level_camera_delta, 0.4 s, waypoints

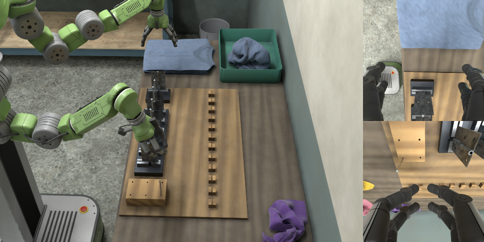R -93 1143 1101, 42 91 -1, 4 -1 100, 13, tips 18 -15 147, 18 15 147, -18 15 147, -18 -15 147. L -119 1152 1786, 0 100 7, 100 0 -4, 126, tips 19 74 146, 18 -74 147, -18 -74 146, -18 74 147. Base. Camera 1369, -1 68 74, 100 2 0

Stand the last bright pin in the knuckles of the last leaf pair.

R513549431499500500501t500500500i500500500m500500500r500501500 L500500499t500500500i500501500m500500500r500500500 B500500500
